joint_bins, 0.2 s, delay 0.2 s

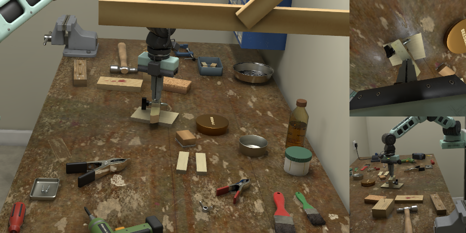R joints -60 63 -31 66 33 59 138, 682 331 985, 0 0 -100, 93 -37 -1, 2. Torso joints 789. Camera 622 -1276 1651, 7 91 -41, 100 -5 6

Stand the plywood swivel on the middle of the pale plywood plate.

128 128 128 128 128 128 128 79 128
